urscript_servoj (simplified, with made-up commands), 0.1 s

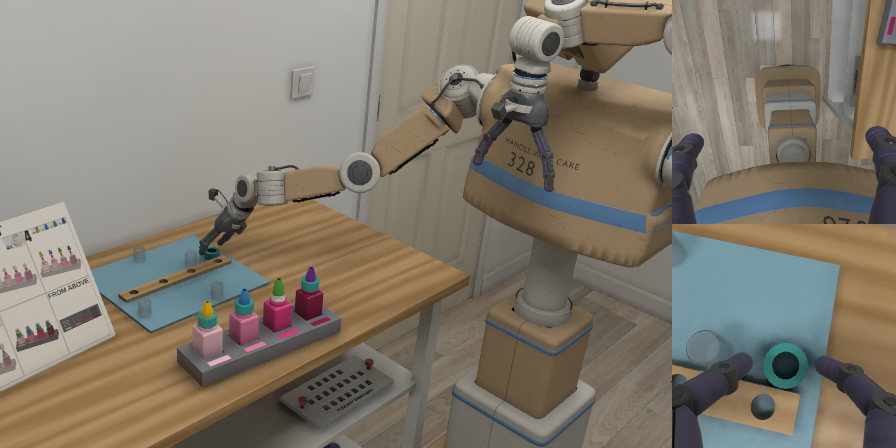R joints 44 18 50 42 47 -38 71, 386 -720 43, 10 -54 -84, -98 -18 0, 50, tips 0 -33 145, 0 33 146. L joints 156 -6 -111 90 -56 66 -76, 283 19 469, 0 0 -100, 0 -100 0, 126, tips 0 75 146, 0 -74 147. Torso joints 643. Base. Camera 1457 680 973, -66 -61 -44, -70 71 7
right: servoj([0.7595, 0.3198, 0.8669, 0.7301, 0.8158, -0.6606, 1.2354])
right: rq_move(155)
right: set_thumb([0.000, -0.033, 0.145])
right: set_index([0.000, 0.033, 0.146])
left: servoj([2.7249, -0.1050, -1.9406, 1.5627, -0.9857, 1.1436, -1.3347])
left: rq_move(0)
left: set_thumb([0.000, 0.075, 0.146])
left: set_index([0.000, -0.074, 0.147])
set_torso([0.643])
set_base([0.000, 0.000, 0.0000])

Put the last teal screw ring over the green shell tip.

right: servoj([0.7544, 0.3322, 0.8899, 0.6579, 0.7623, -0.6074, 1.2865])
right: rq_move(154)
right: set_thumb([0.000, -0.033, 0.146])
set_base([0.000, 0.000, 0.0001])
